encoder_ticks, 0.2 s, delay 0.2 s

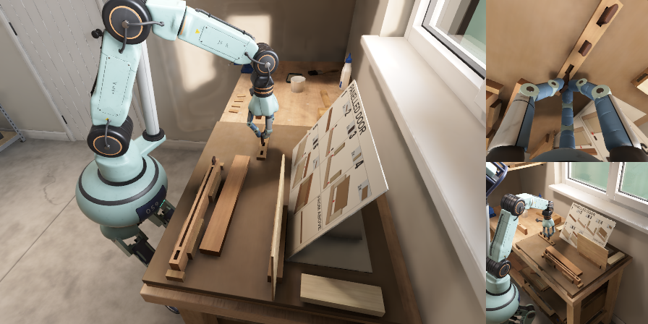R joints -38 13 99 -7 60 21, 365 282 107, 0 0 -100, 94 34 0, 5, tips 0 -14 147, 8 5 146, -7 5 145. Torso joints 199. Base. Camera 706 -391 628, -41 64 -65, 86 50 -5
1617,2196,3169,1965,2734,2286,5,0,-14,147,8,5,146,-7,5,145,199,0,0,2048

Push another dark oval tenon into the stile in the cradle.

1740,2105,3230,1985,2755,2147,0,0,-3,141,4,-2,142,-6,0,143,199,0,0,2048
